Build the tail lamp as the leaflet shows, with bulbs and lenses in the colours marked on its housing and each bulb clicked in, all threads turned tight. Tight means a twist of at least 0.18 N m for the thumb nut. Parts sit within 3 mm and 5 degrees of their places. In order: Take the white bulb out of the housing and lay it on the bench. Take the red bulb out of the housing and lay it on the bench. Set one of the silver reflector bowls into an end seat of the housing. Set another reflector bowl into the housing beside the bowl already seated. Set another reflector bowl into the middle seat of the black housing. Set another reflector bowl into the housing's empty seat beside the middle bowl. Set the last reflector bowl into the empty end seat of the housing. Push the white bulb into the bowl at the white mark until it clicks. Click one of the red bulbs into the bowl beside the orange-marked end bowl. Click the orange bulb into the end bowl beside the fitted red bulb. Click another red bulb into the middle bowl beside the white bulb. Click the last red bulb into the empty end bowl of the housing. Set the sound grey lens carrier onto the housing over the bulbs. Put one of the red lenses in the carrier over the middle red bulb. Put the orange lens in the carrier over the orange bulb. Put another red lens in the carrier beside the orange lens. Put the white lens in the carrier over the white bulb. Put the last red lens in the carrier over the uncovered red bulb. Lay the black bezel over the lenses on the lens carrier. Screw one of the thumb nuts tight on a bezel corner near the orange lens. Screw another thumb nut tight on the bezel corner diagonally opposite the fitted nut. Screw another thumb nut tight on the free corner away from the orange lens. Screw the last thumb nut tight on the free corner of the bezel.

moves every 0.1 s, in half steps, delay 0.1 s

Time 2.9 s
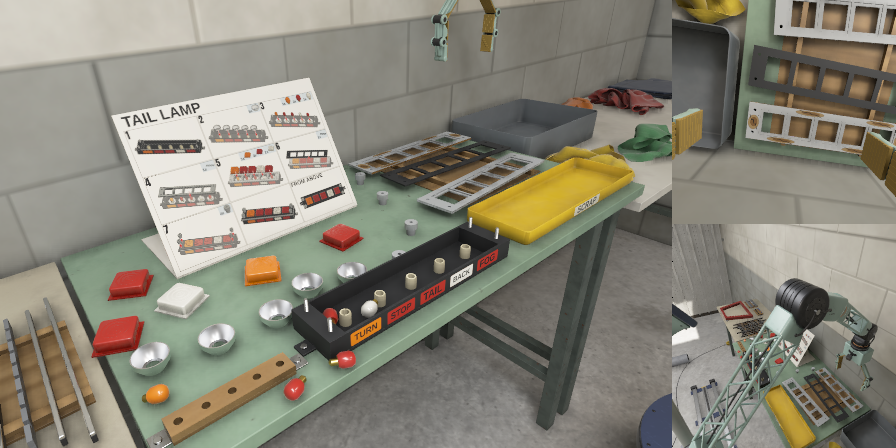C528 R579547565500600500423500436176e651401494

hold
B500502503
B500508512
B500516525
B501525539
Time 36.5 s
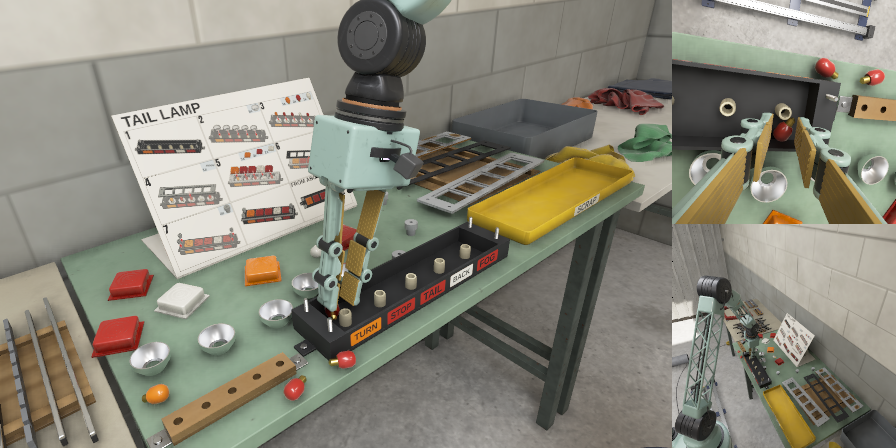C528 R496599384480597484424475439030e584424387

R498516497
R497514500
R497510500
hold
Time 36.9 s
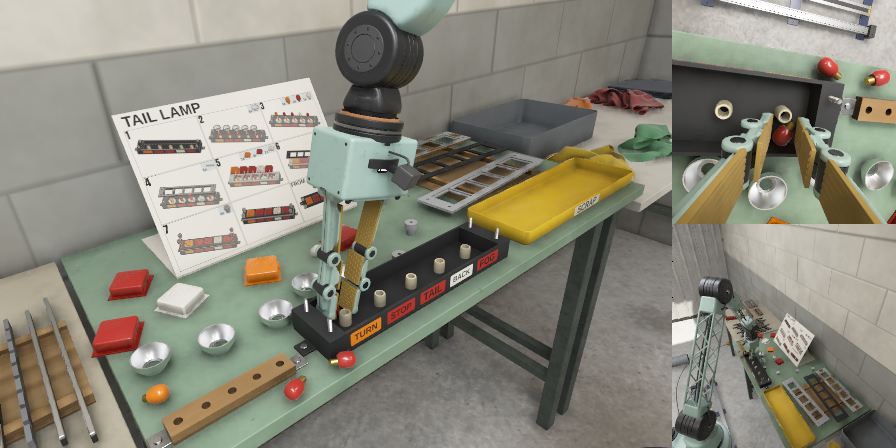C528 R496602384480597484425475439030e582426387

R500502500504500495500
R501502504507500490503
R499504506510500487500
R499502506512500486504
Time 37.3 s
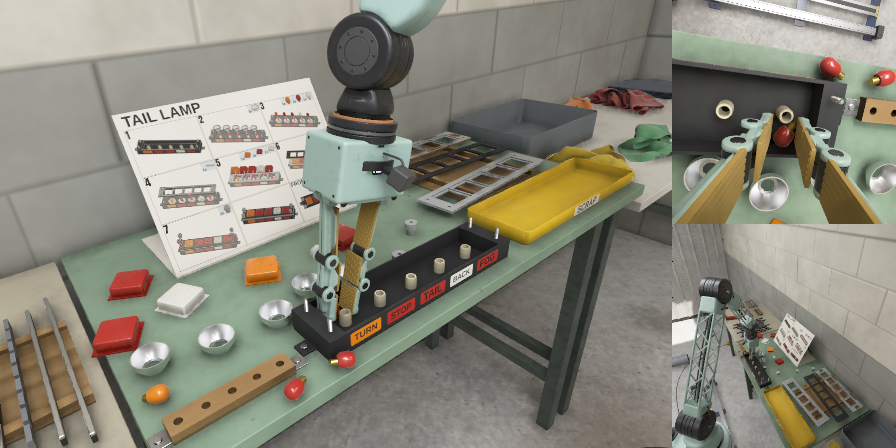C528 R496603385486598488423482438033e580427386

R501502504512500486500
R499502506512500486500
R500504507512500486500
R499504506510500487500
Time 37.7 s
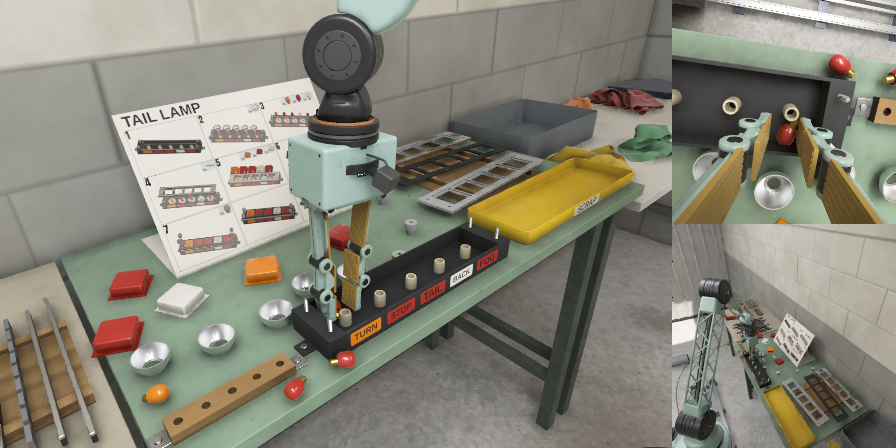C528 R496603386496600496422494437034e576429383

R501504504507500492500
hold
hold
R503500500502500499481
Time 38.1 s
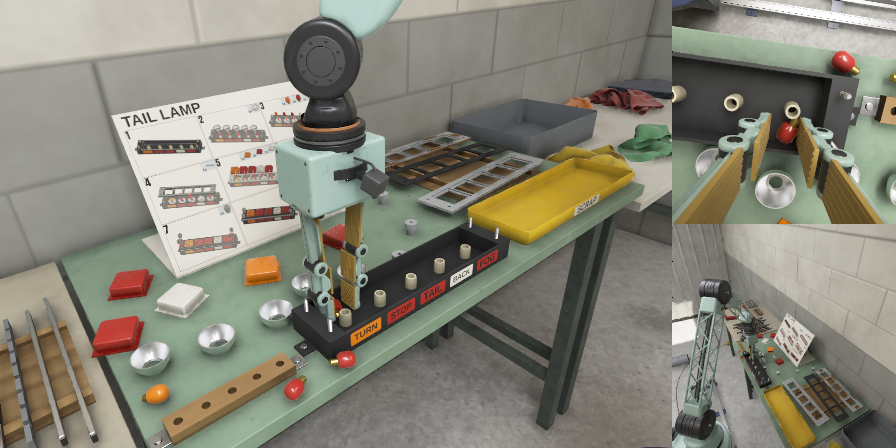C528 R495603386499600499422499438034e574430382

hold
hold
hold
hold
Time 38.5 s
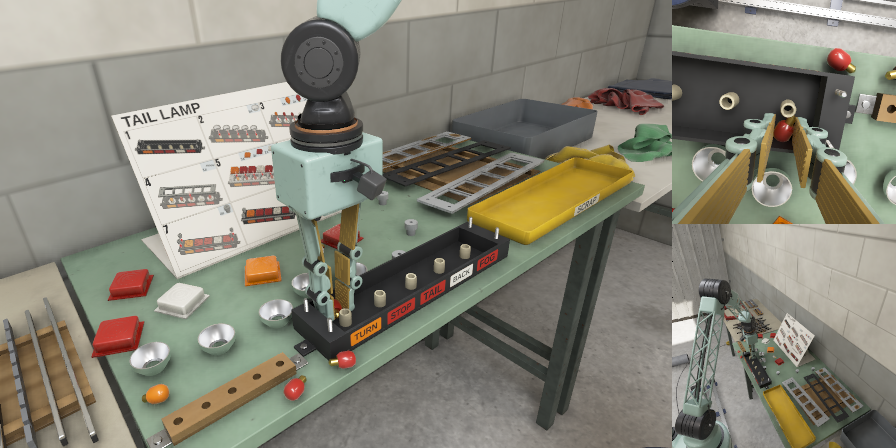C528 R494603385498600500422499438023e574431381

hold
R512500506500498497500
hold
hold
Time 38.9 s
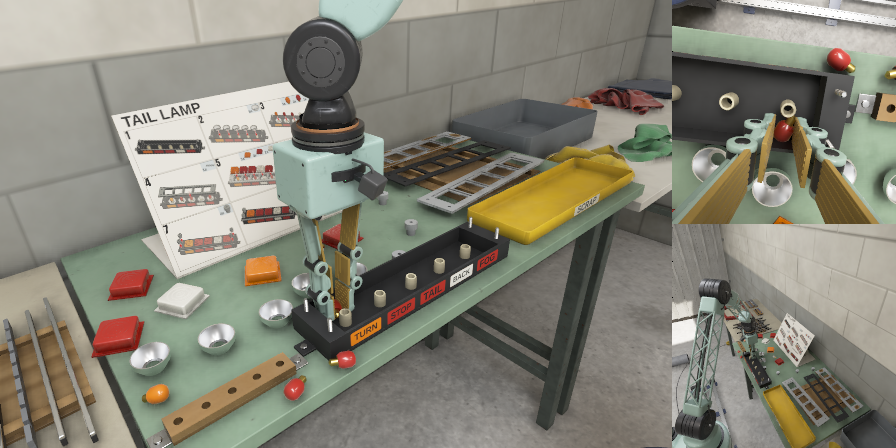C528 R494603385498600499421498438023e574430381

R512480506
R512458506
R514432512500500497500
R516410521502504499500
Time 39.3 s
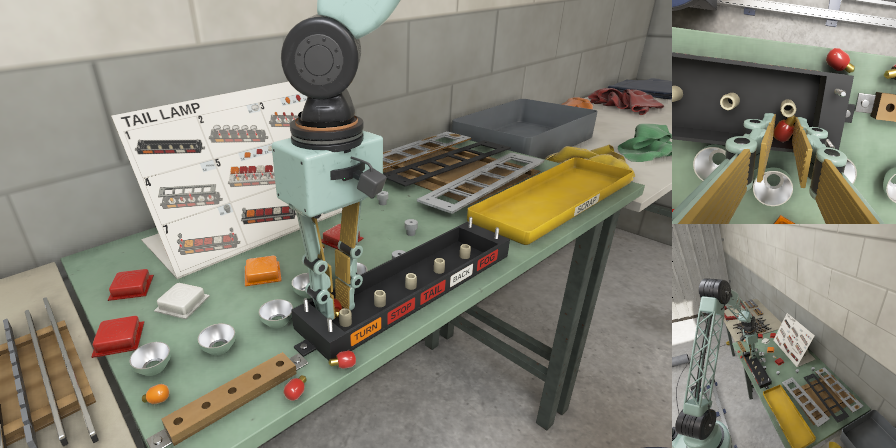C528 R495597386503600500421502438014e576429381

R515440544500518510500
R511472542499522506500
R506490528
hold
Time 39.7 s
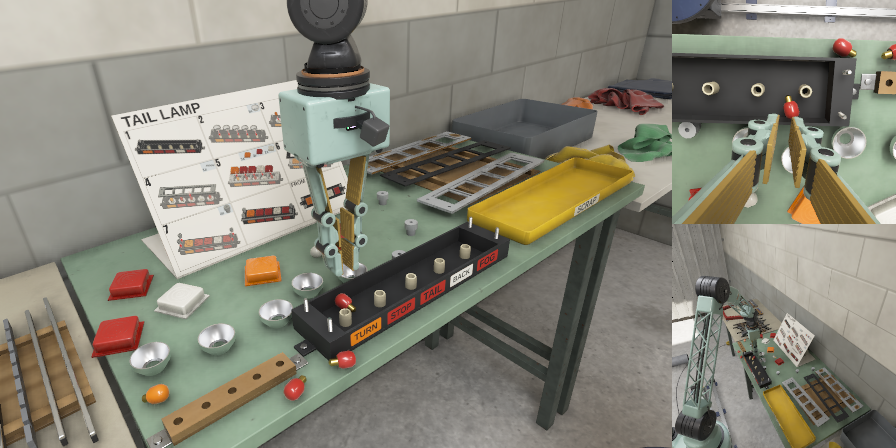C528 R497589393500600499415499448015e584424385

hold
hold
R500500500500500500500
hold
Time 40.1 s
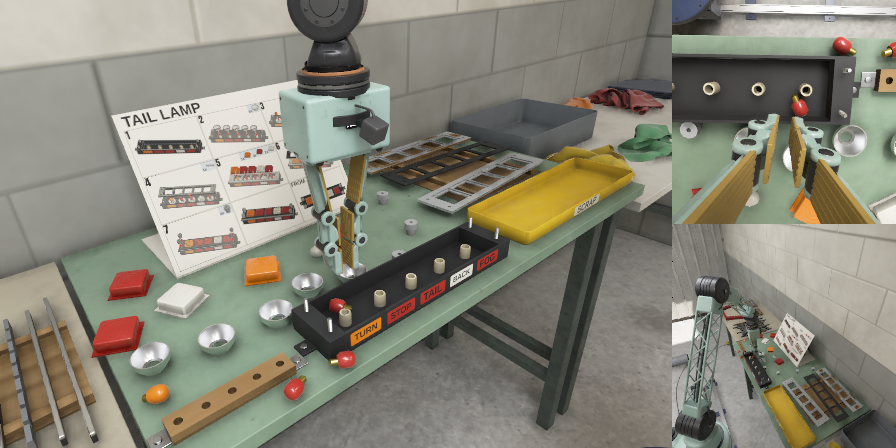C528 R497589393500600500415499448015e584424384

hold
hold
hold
R500494487500492500527
R501492474500484500540
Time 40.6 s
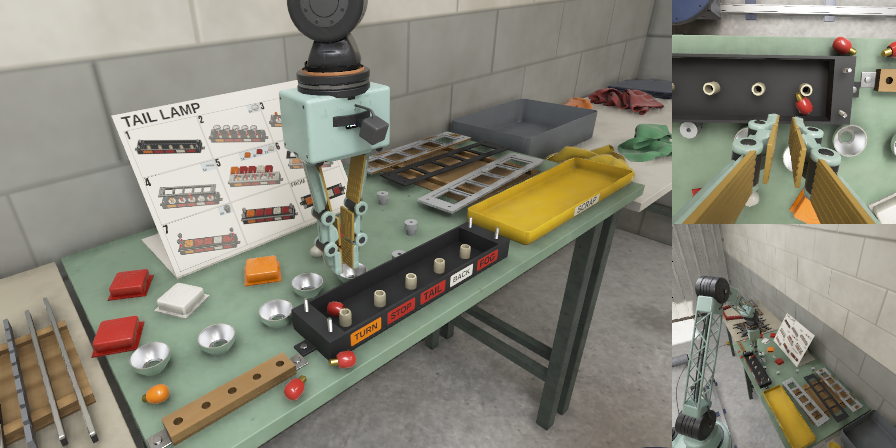C528 R497589393500600499416499446015e584424384

R498510471502482499540
R499530478502486499540
R499530488
R502508496
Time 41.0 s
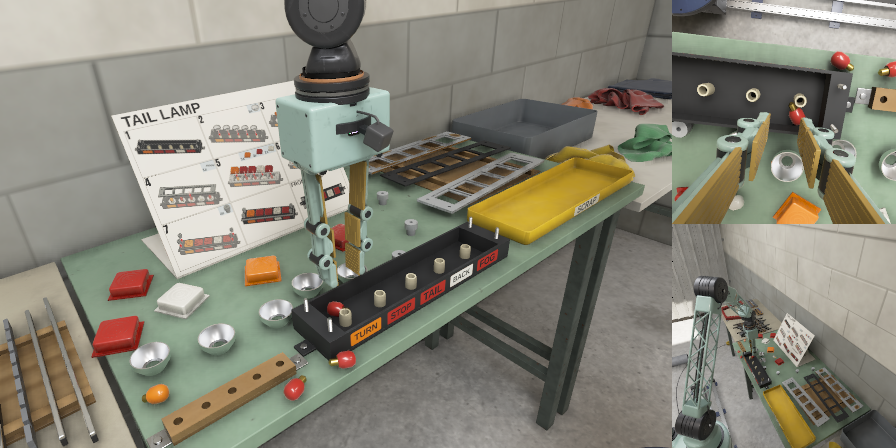C528 R497592388500600501422501438051e581425382

hold
R500500500
hold
hold
R500516500500498500504
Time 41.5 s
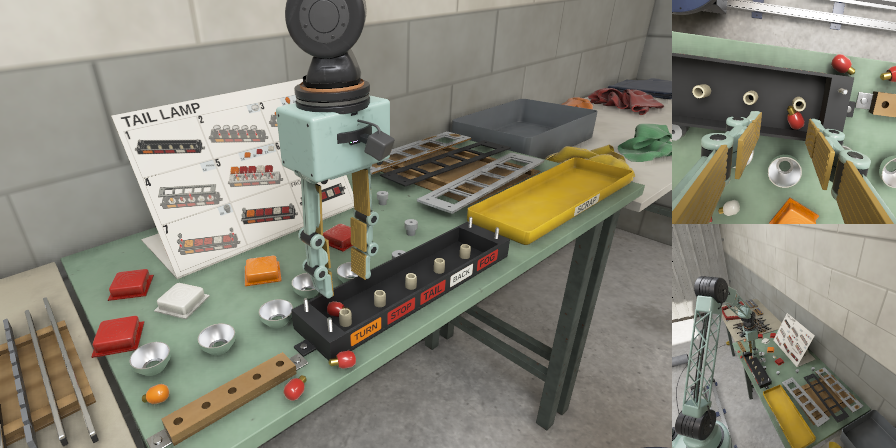C528 R497592388500600500421500438057e582425382

R502530499
R502534499
R500526500
R498518501
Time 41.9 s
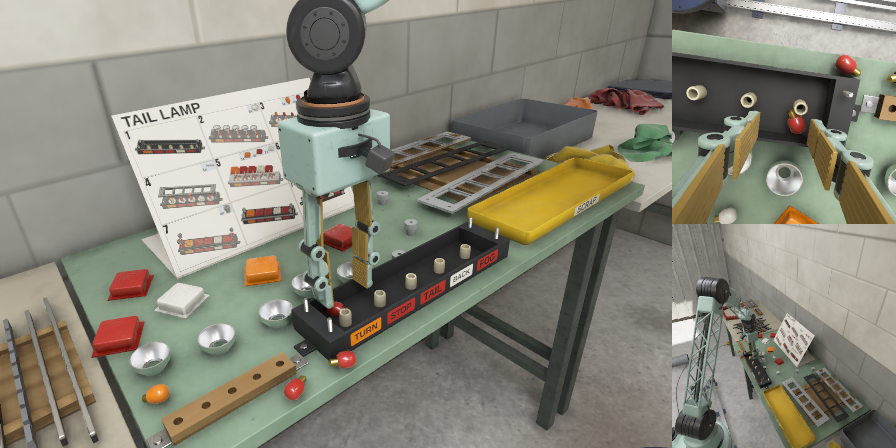C528 R498598388500600500422500437061e578428382

R498514501
R500512500
R500516500
R500518500
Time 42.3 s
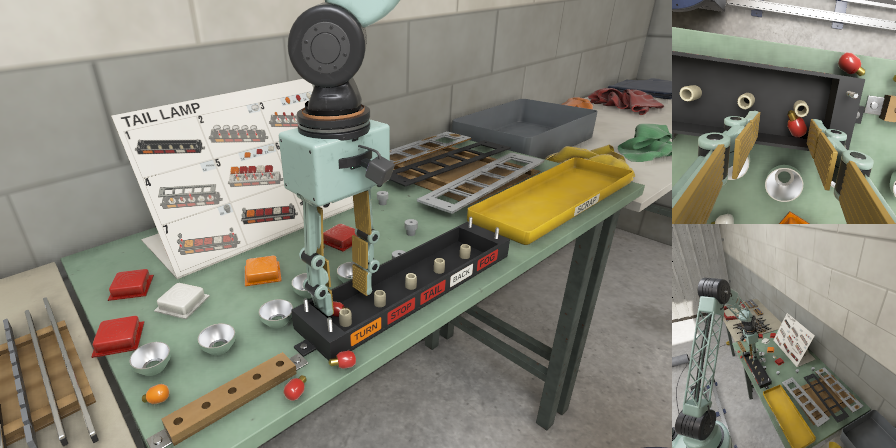C528 R497601388500600500422500437061e576429382

R500516500
R500510500
hold
hold
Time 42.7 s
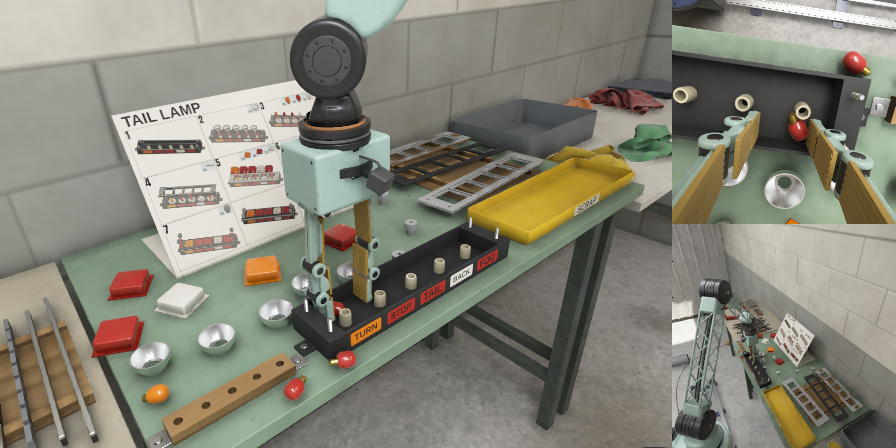C528 R497604388500600500422500437061e575430382

hold
R499502498500500500490
hold
hold
hold
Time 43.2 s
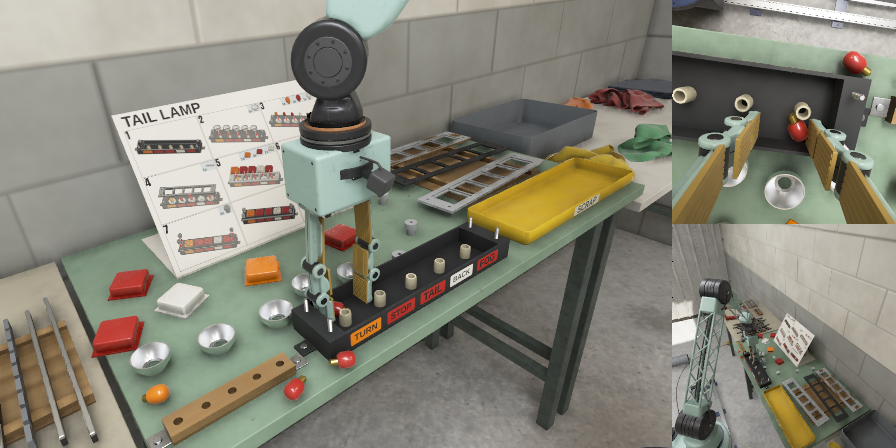C528 R497604388500600500422500437056e575430382

hold
hold
R500498500500500500480
hold
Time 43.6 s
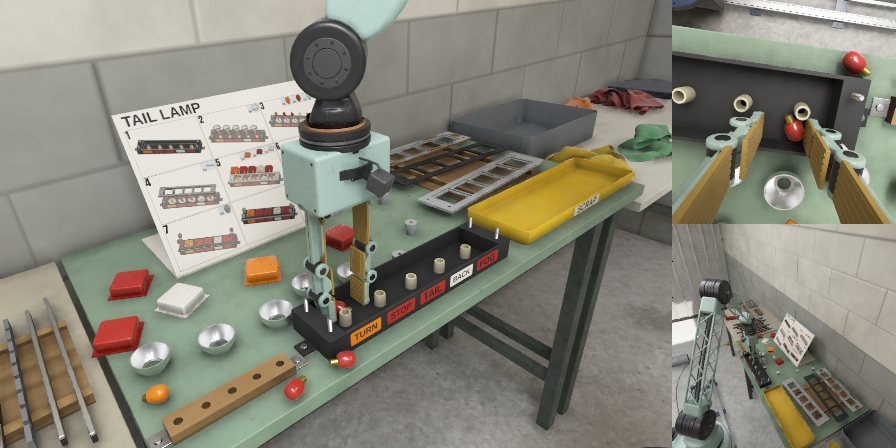C528 R497604388500600500422500437048e575430382

hold
hold
R500500500500500500485
hold
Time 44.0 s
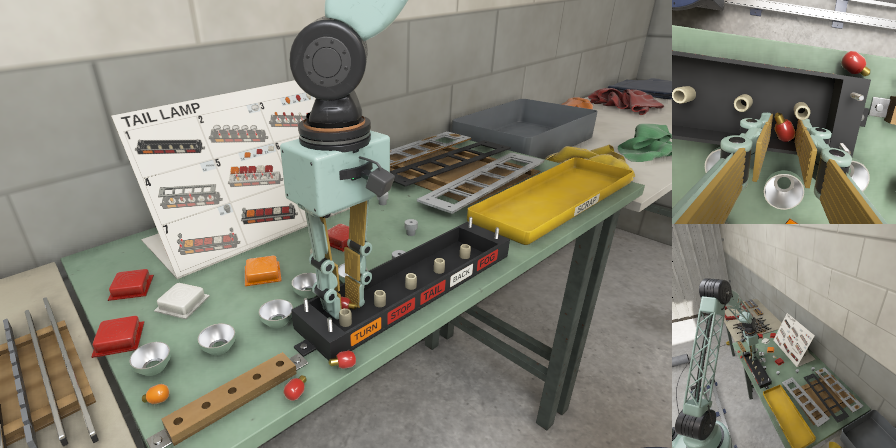C528 R497604388500600500422500437028e575430382

hold
hold
R500500500500500500493
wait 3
R500480500
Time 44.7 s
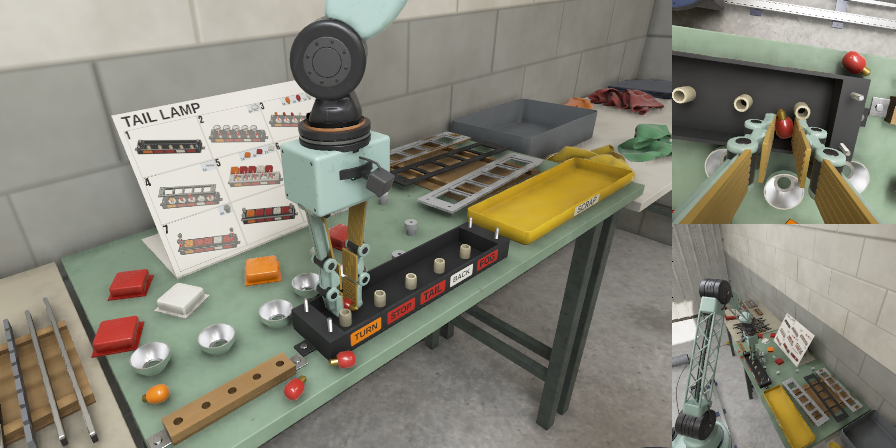C528 R497604388500600500422500437022e575430382

R498458501
R495438504500504500500
R486440505499508498500
R466450511499520498500
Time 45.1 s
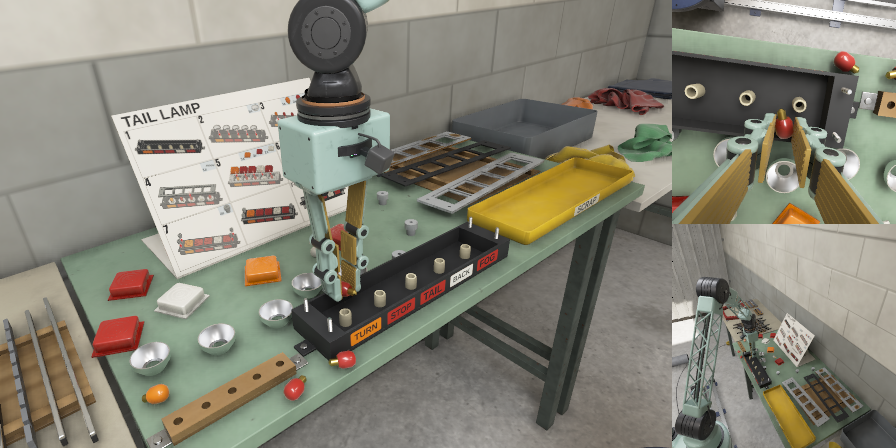C528 R496593388499600500420500440022e581426382

R446470515499530498500
R434488519500536500500
R430498520500538500500
R430502520501538502500
